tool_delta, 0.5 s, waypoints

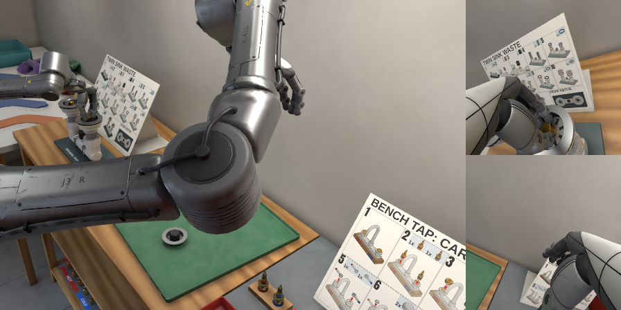R 80 353 770, 0 100 0, 89 0 47, 104, tips 9 -10 133, 25 112 135, 7 113 135, -11 113 131. L -463 650 1310, 1 100 0, -30 0 -95, 14, tips 16 -33 134, 26 -62 136, 7 -64 136, -11 -43 71. Base. Camera 843, 3 51 86, 100 -5 0

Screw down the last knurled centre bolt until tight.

R500499500 L499501501499499595486t501485496i499506498m499509496r500500495 B500500500
